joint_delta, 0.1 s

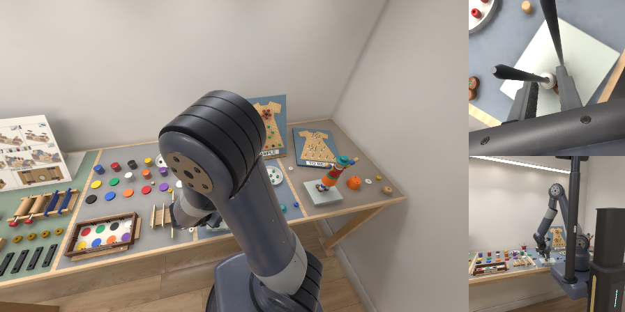R joints -50 32 121 -49 45 -40, 327 132 55, 35 -42 -84, -76 -65 1, 25. Torso joints 476. Base. Camera 18 138 700, 66 -14 -74, -21 -98 0

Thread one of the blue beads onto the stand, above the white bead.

R489467493535532466499 B500500500
